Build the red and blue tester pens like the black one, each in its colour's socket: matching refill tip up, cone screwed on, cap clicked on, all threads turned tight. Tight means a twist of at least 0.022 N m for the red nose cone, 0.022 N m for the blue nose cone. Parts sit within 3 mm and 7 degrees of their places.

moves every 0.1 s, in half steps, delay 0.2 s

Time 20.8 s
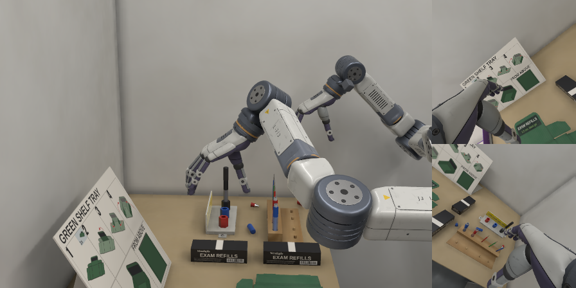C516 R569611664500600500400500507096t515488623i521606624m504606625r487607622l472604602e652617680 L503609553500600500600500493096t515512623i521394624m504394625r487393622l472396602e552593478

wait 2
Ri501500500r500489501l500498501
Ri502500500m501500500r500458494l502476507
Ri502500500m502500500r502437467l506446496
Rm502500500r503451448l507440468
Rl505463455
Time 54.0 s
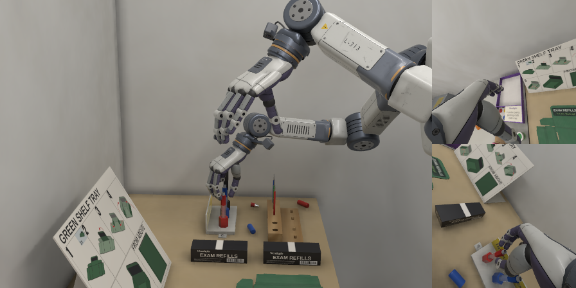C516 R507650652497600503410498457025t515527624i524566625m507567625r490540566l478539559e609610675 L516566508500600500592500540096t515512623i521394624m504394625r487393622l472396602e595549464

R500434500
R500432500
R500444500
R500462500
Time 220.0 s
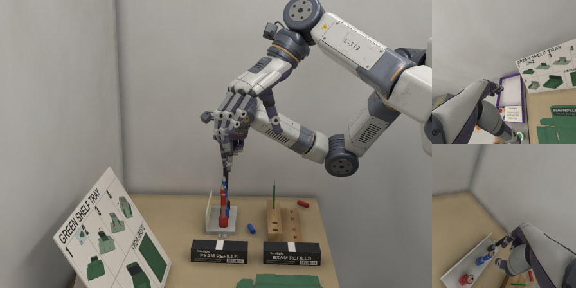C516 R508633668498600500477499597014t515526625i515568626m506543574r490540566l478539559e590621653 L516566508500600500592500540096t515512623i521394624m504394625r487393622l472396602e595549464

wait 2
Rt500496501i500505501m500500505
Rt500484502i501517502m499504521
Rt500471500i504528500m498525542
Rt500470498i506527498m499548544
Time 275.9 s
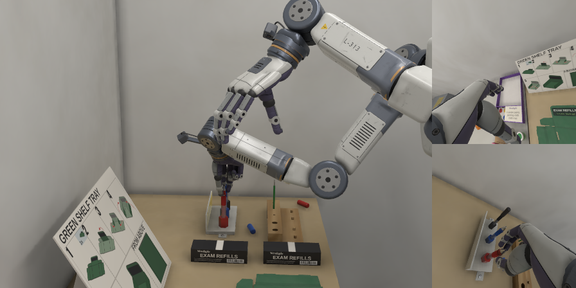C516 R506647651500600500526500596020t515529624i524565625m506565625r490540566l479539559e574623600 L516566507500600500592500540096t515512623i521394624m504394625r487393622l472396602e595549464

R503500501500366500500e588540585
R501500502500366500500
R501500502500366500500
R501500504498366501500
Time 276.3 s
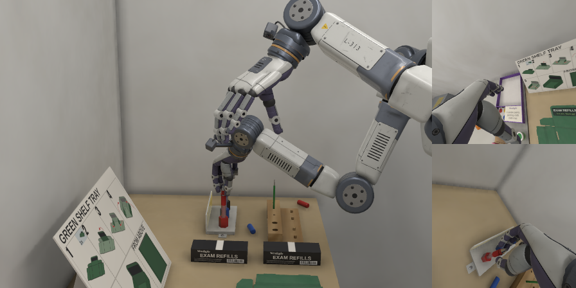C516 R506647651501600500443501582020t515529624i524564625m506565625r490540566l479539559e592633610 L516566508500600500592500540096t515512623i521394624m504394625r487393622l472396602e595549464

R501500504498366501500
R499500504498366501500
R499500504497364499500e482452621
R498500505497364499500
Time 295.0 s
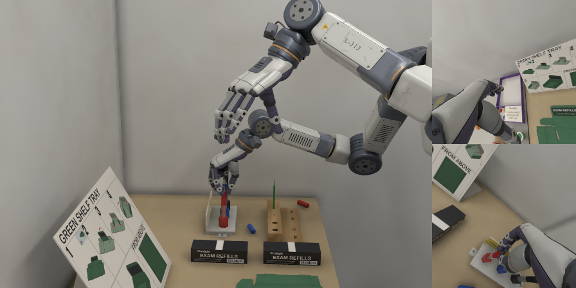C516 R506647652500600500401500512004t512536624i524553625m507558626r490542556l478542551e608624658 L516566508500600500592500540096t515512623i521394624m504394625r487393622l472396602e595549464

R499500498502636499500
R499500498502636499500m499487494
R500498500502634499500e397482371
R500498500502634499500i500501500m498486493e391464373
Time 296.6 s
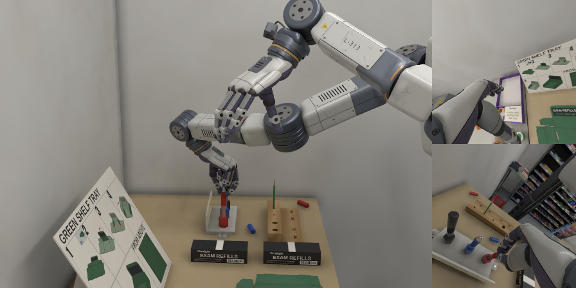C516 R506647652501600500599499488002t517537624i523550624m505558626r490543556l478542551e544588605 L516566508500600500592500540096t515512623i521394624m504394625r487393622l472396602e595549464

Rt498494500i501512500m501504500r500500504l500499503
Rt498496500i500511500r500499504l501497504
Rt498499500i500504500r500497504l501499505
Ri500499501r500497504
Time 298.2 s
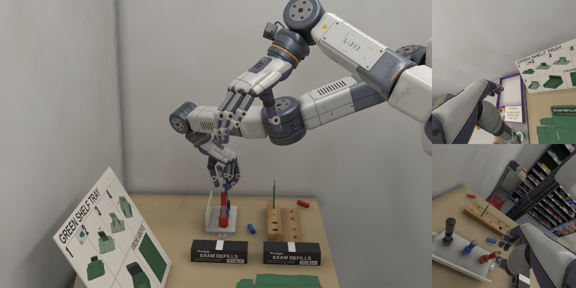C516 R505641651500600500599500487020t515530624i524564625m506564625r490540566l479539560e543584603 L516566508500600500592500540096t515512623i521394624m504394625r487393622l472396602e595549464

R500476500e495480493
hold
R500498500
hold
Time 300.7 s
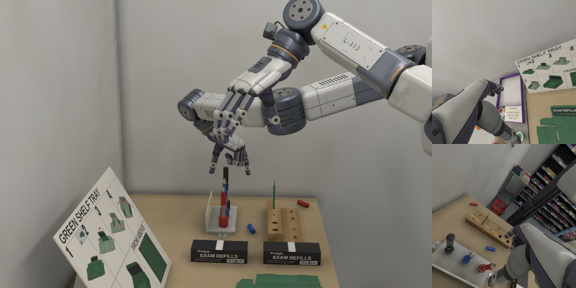C516 R512633655498600504600502495062t515494625i515598626m506544574r490540566l479539560e541576594 L516566508500600500592500540096t515512623i521394624m504394625r487393622l472396602e595549464

R610494558520466503500t500507499m500500501r500500501l500500501
R612496558520466503500t500509499i500492499
R613498561520468503500t500511500i500488500
R613500561520470503500t500511500i500487500e529528462
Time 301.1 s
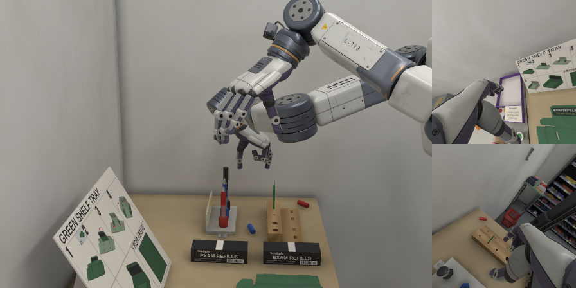C516 R531632666494599515599504515044t515506624i516586625m506544574r490540566l479539560e546577582 L516566508500600500592500540096t515512623i521394624m504394625r487393622l472396602e595549464

R613502561520470503500t500510500i500488500e511494473
R613506560520470503500t500509500i500495500e495462485
R613510560520470501500t500507500i500496500e480448503
R611514560518472504500t500501499i500495499m500500499r500500499l500500499e468442529
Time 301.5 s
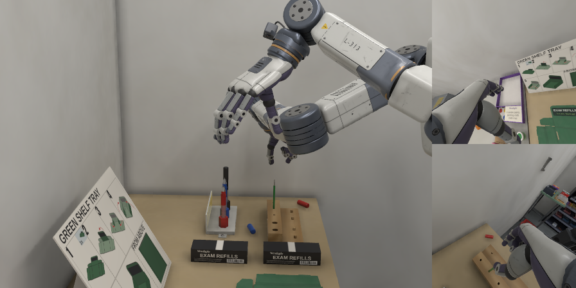C516 R552632677487596525594504535023t515519624i516571625m506544574r490540566l479539560e551582575 L516566508500600500592500540096t515512623i521394624m504394625r487393622l472396602e595549464

R606524558518474502500t500502500i499498500m501500500e463454551
R586552546516478503500t500503499i500497499m500500499e481508547
R559586530513482502500t500502500i500501500m500500501
R529608515509488501500t500503500i500496500m499500500e522586513
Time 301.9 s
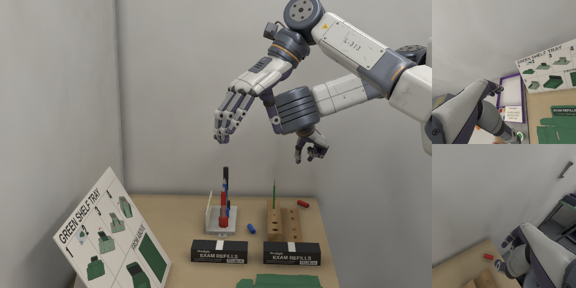C516 R571635688479592532586501552017t515524624i515568625m507543574r490540566l478539559e546572579 L516566507500600500592500540096t515512623i521394624m504394625r487393622l472396602e595549464

R510608505506492500500t500498501i500503501m500500501r500500501e519564512
R500596500504494501500t500504499i500496499m500500499r500500499e515546512
R500578500t500499500i500502500m500500501r500500501
R500554500503498501500
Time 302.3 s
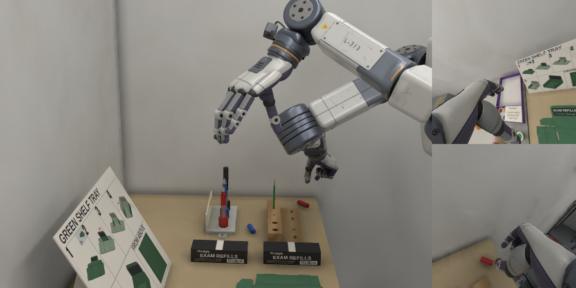C516 R577654691476590536581498558015t515525624i516567625m506543574r490540566l478539559e548584583 L516566508500600500592500540096t515512623i521394624m504394625r487393622l472396602e595549464

R500534500t500498501m500500501r500500501
R500516500500498500500
hold
hold
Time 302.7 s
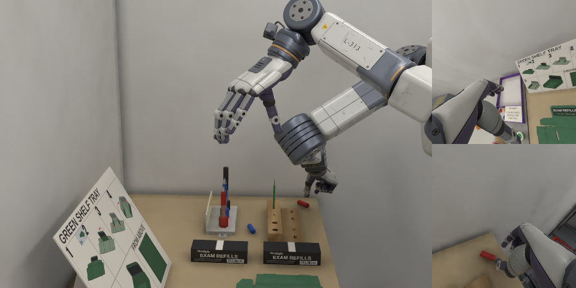C516 R577664691475590537580498559016t515525624i516568625m506543575r490540566l478539559e550590584 L516566508500600500592500540096t515512623i521394624m504394625r487393622l472396602e595549464

hold
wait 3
R497504503
R491512510
R484524521
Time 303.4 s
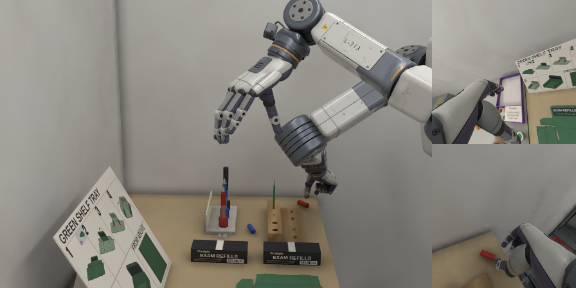C516 R577664691475590536580498560016t515525625i516568625m506543575r490540566l478539559e551591584 L516566508500600500592500540096t515512623i521394624m504394625r487393622l472396602e595549464

R478534529
R478538529
R481540524
R490534514
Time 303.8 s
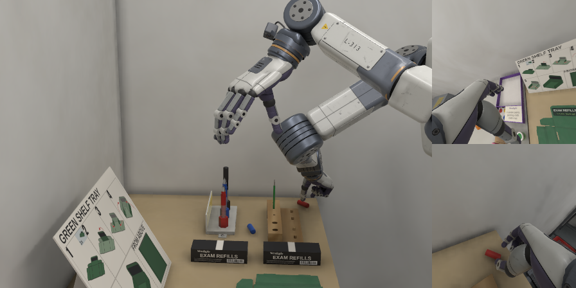C516 R574669695475590536580498560016t515525625i516568625m506543575r490540566l478539559e549592589 L516566508500600500592500540096t515512623i521394624m504394625r487393622l472396602e595549464

R496524506
R500512500
hold
R500502500
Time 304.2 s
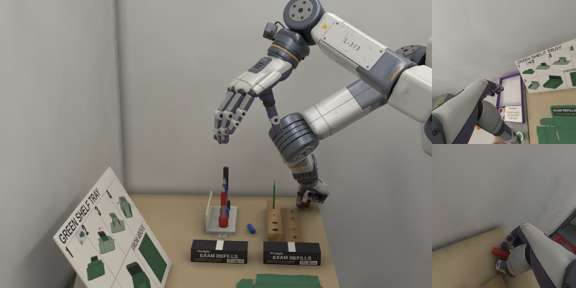C516 R572675698475590536580498560016t515525625i516568625m506543575r490540566l478539559e548592595 L516566508500600500592500540096t515512623i521394624m504394625r487393622l472396602e595549464

Rt499506500i499496500
hold
Rt500506500i500496500
Rt499506500i500495500
Rt499505499i500495500
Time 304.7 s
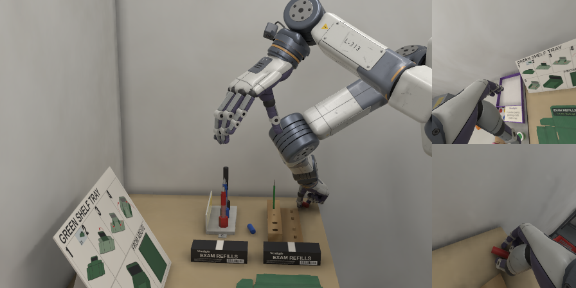C516 R572675698475590536580498560011t516529625i515566625m506543575r490540566l478539559e548593595 L516566507500600500592500540096t515512623i521394624m504394625r487393622l472396602e595549464

Rt499506499i500495500
Rt499502499i500499499
Rt500505498i501494498m500500498r500500499
Rt500507498i501492498m500500497r500500497l501500497
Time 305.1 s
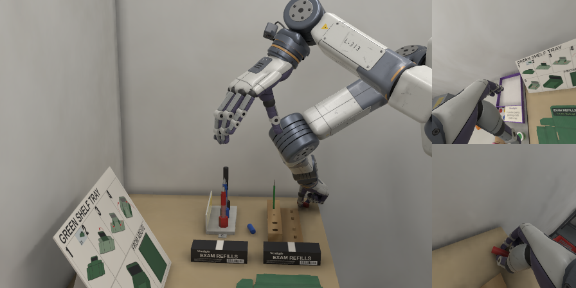C516 R572675698475590536580498560004t516533625i515562626m506543575r490540566l478539559e548593595 L516566508500600500592500540096t515512623i521394624m504394625r487393622l472396602e595549464

Ri501493498m500500497
Rt500507498m500500497r500500497
Rt500506498i501495498m500500497r500500497l501501498
Rt500504499i500497499m500500497r500500497l500501498
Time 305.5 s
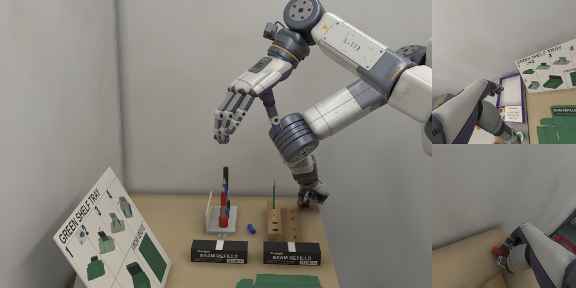C516 R572675698475590536580498560004t516534624i515561625m506544572r490540564l479539557e548593595 L516566508500600500592500540096t515512623i521394624m504394625r487393622l472396602e595549464

Rm500500497r500501498
R500498500
R500492500
R500482500
R500470500
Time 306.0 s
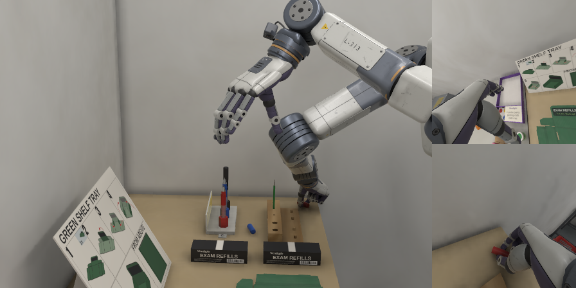C516 R572675698475590536580498560004t516533624i515561625m507544568r490540561l479540555e548593595 L516566508500600500592500540096t515512623i521394624m504394625r487393622l472396602e595549464

R502462499
R500458500
R500464500
R500474500
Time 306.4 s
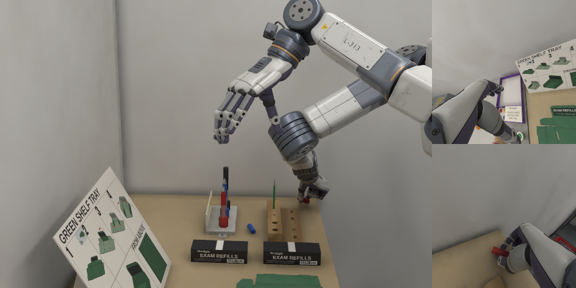C516 R572670698475590536580498560004t516533624i515561625m507544568r490541561l479540555e547591593 L516566508500600500592500540096t515512623i521394624m504394625r487393622l472396602e595549464

R500486500
R500494500
hold
hold
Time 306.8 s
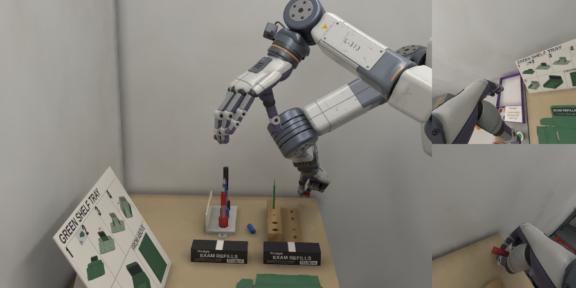C516 R572665697475590536580498560004t516533624i515561625m507544568r490541561l479540555e547588592 L516566508500600500592500540096t515512623i521394624m504394625r487393622l472396602e595549464

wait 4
Re491484510
Re475458530
Re466438546
Re467436550
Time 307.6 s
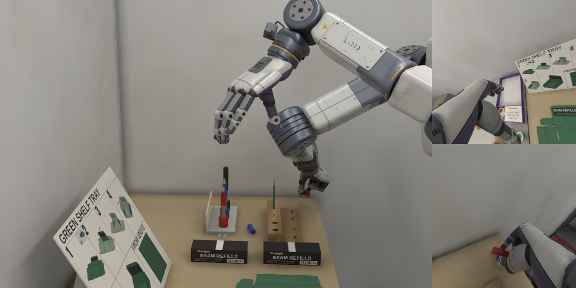C516 R572665698475590536580498560004t516533624i515561625m507544568r490541561l479540555e546588592 L516566508500600500592500540096t515512623i521394624m504394625r487393622l472396602e595549464

Re476448545
Re484462538
Re487468530
Re491474529
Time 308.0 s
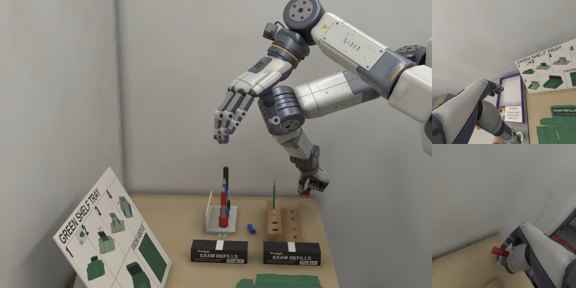C516 R572665698475590536580498560004t516533624i515561625m507544568r490541561l479540555e541577601 L516566508500600500592500540096t515512623i521394624m504394625r487393622l472396602e595549464

Re494480524
Re495482521
Re494480519
hold
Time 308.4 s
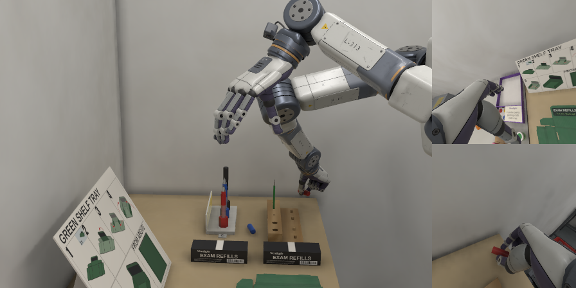C516 R572665698475590536580498560004t516533624i515561625m507544568r490541561l479540555e539572606 L516566508500600500592500540096t515512623i521394624m504394625r487393622l472396602e595549464

Re497486514
Re498488518
Rt501504499m500500501e496482518
Re497484522
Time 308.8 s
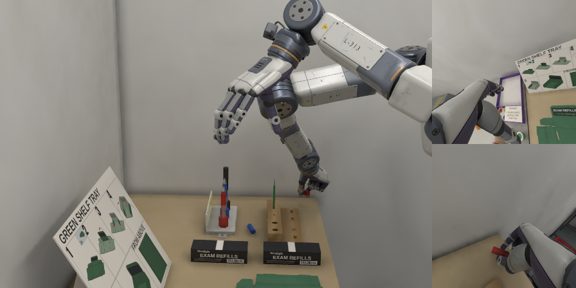C516 R572665698475590536580498560004t516533624i515561625m507544568r490541561l479540555e538569609 L516566508500600500592500540096t515512623i521394624m504394625r487393622l472396602e595549464

hold
Re497482522
Re498482524
Re497476529
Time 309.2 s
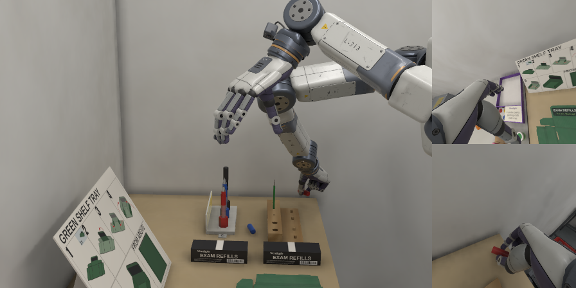C516 R572665698475590536580498560004t516533624i515561625m507544568r490541561l479540555e537566613 L516566508500600500592500540096t515512623i521394624m504394625r487393622l472396602e595549464

R500498500e499478526
R500490500500498500500
R501480502497494499500
R501462502497490497500
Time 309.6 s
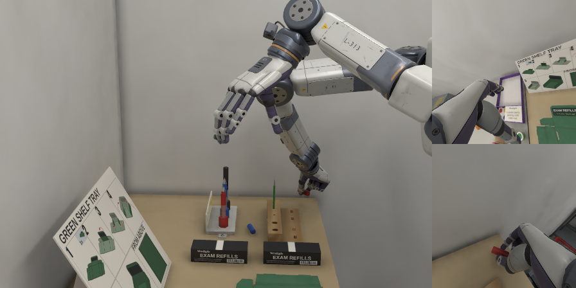C516 R572664698475590536580498560004t516533624i515561625m507544568r490541561l479540555e537562617 L516566508500600500592500540096t515512623i521394624m504394625r487393622l472396602e595549464

R501440502494484496500
R501416502492478494500
R500400500488472491500
R495394498489466487500e524374521
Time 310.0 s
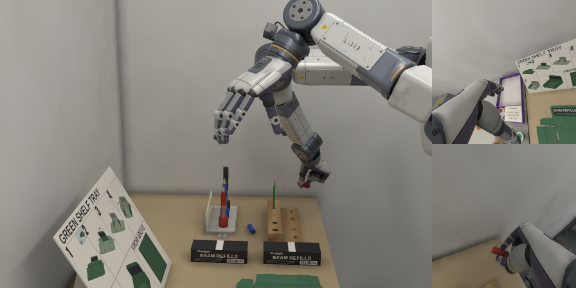C516 R572656698474591532575498566004t516533624i515561625m507544568r490541561l479540555e537554621 L516566508500600500592500540096t515512623i521394624m504394625r487393622l472396602e595549464

R487402492492458484500
R471428483496448476500
R456456473498440471500t501505499i501495499m500500499
R444480467501436468500t501506499i501494499r499501499
